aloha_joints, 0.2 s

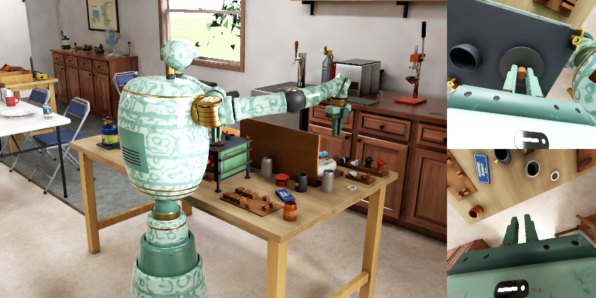R joints 106 47 -97 47 134 -117 141, 571 -478 319, 0 0 -100, 98 -20 0, 14. L joints 99 21 -98 118 -121 100 -19, 351 40 228, 0 1 -100, -100 -8 -1, 19. Torso joints 379. Base. Camera -1141 -1494 872, 67 67 -31, 71 -71 0
[1.729, 0.359, -1.716, 2.052, -2.110, 1.743, -0.333, 0.17, 1.845, 0.818, -1.693, 0.820, 2.345, -2.046, 2.461, 0.13, 0.379, 0.000, 0.000, 0.000]

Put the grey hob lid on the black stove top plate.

[1.716, 0.359, -1.725, 2.053, -2.123, 1.732, -0.327, 0.00, 1.845, 0.819, -1.692, 0.822, 2.345, -2.046, 2.462, 0.13, 0.379, 0.000, 0.000, 0.000]
